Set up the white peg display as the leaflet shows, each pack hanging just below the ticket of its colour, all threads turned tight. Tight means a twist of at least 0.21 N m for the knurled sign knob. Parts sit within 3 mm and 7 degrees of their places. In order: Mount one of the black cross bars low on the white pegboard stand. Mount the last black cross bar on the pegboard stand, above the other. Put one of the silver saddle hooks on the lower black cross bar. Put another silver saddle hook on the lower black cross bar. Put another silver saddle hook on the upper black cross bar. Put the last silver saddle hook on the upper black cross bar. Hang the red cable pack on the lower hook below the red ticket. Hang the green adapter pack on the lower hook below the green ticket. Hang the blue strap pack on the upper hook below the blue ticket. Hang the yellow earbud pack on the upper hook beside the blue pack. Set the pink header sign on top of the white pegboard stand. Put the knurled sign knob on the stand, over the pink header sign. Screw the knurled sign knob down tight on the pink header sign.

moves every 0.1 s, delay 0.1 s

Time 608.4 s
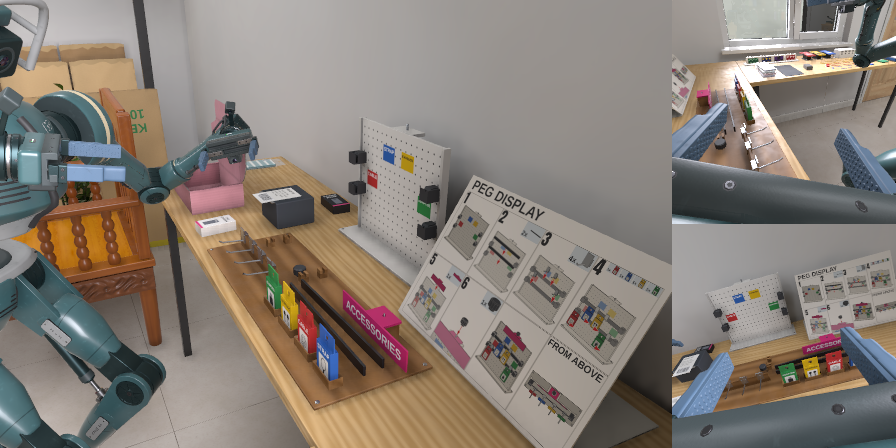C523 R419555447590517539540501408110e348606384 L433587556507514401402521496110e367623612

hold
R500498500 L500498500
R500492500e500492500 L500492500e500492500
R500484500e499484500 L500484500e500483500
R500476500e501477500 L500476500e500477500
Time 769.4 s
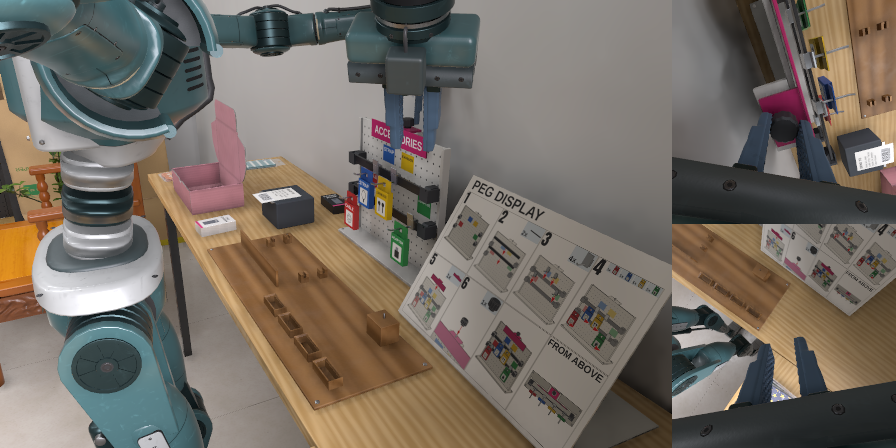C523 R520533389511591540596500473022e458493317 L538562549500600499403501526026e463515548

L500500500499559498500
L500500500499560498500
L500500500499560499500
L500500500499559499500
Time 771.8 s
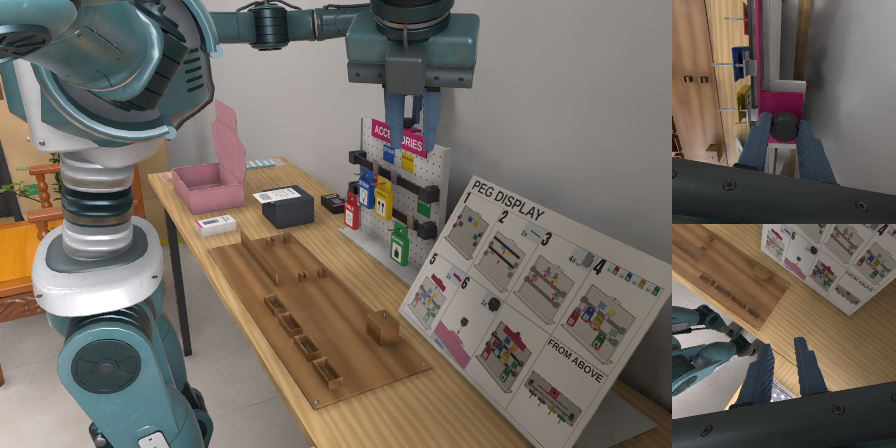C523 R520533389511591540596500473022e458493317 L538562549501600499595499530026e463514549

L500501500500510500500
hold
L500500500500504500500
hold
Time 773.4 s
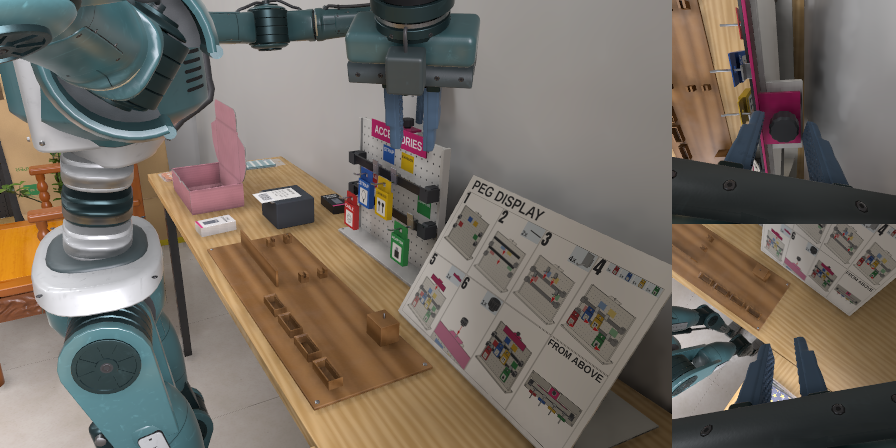C523 R520533389511591540596500473022e458493317 L538562549501600499598499521041e463513549

L494476497500496500500
L484476493500490500500
L470483486500481501500
L460492481500474501500e469501528
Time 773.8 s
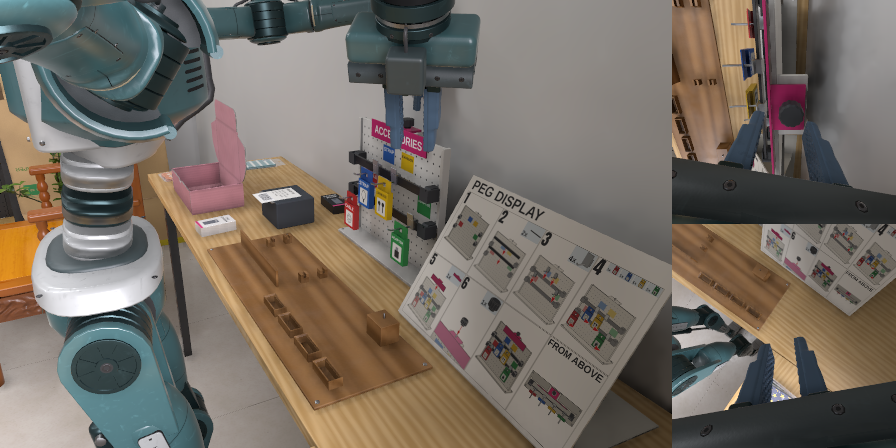C523 R520533389511591540596500473022e458493317 L532552546501600499594499535041e457511555

L455496478500471501500
L454497478500471501500
L454498477499471501500
L454499477499470501500
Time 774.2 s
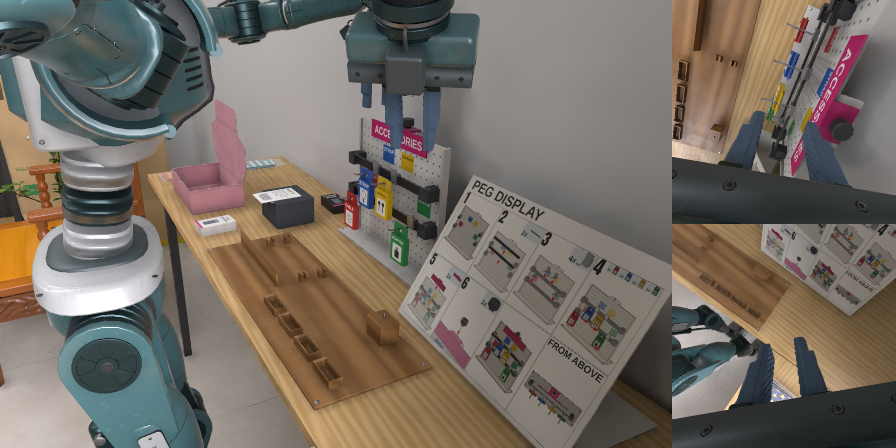C523 R520533389511591540596500473022e458493317 L515551537502600499575499566041e444512565

L454498477499470501500
L456498479500472501500e478498511
L460498481500475501500e479497510
L469499484499480501500e484498507
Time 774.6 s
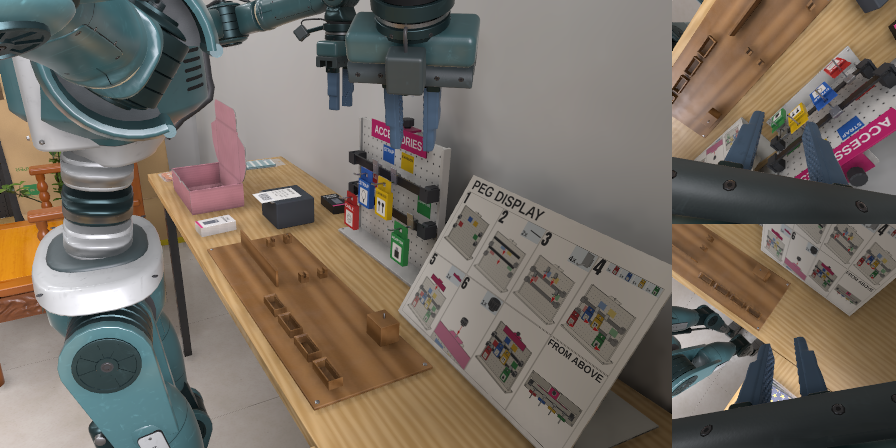C523 R520532389511591540596500473022e458493317 L497550528502600499543500590041e434512570

L479499489499486501500
L489500494499492501500
L495500498
L499500499
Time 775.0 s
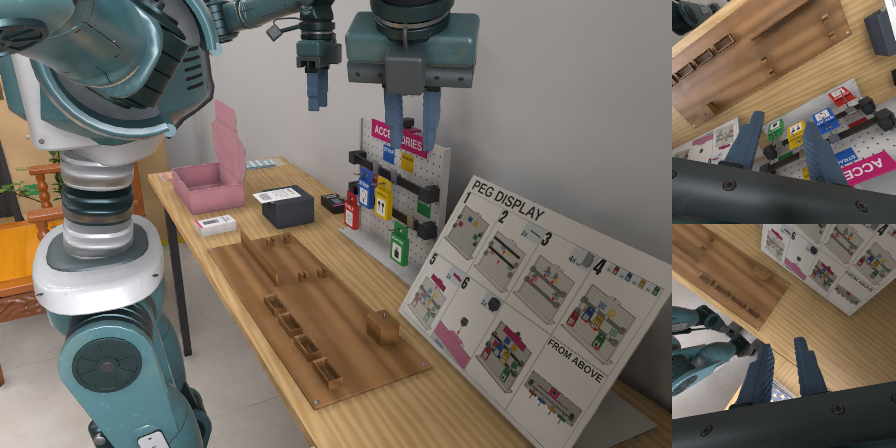C523 R520533389511591540596500473022e458492317 L489550524501600498526501597041e431512571

hold
hold
hold
hold
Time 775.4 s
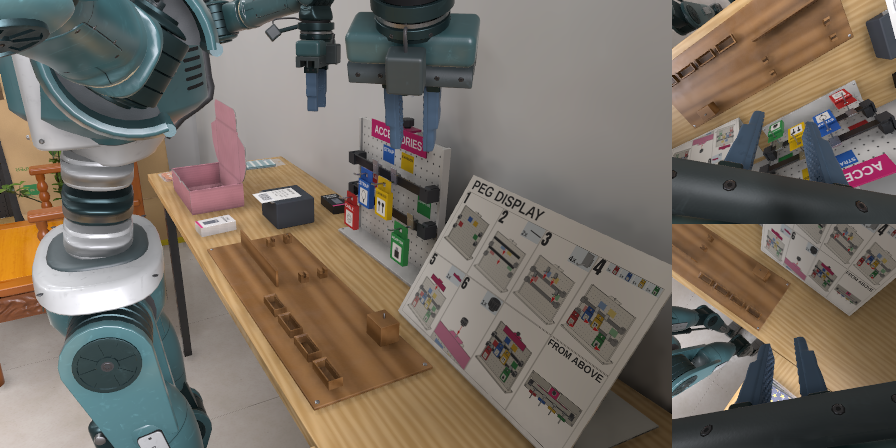C523 R520533389511591540596500473022e458492317 L489550524501600498526502597041e431512571

hold
hold
hold
hold
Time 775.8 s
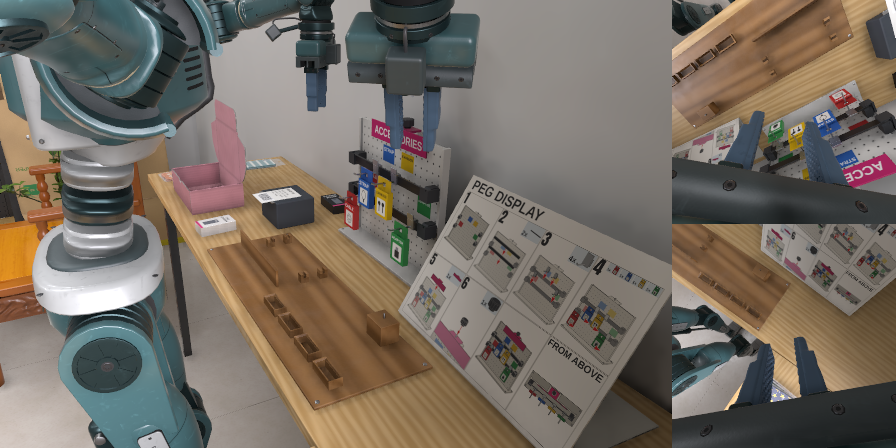C523 R520533389511591540596500473022e458492317 L489550524501600498526502597041e431512571

done
